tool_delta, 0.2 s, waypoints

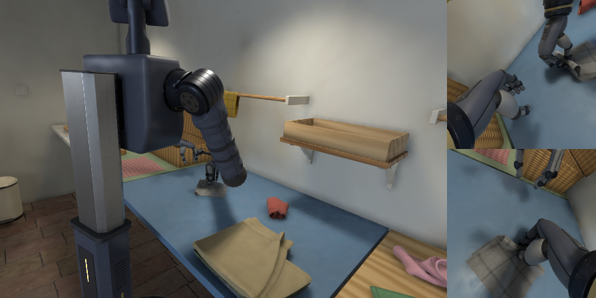R -51 520 1192, -7 99 -15, -31 12 94, 0, tips 15 33 124, 21 47 124, 5 47 125, -13 47 122, -27 49 109. L -163 448 1306, 14 99 4, -95 15 -28, 36, tips 15 -21 125, 21 -73 125, 4 -72 125, -13 -73 122, -27 -75 109. Base. Camera 556, 1 27 96, 100 -5 0

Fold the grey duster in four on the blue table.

R500503505498496504500t504528488i498484492m500492495l500501500 L501500500501501499501t500501500i500500500m500500500r500500500l500500500 B500500500
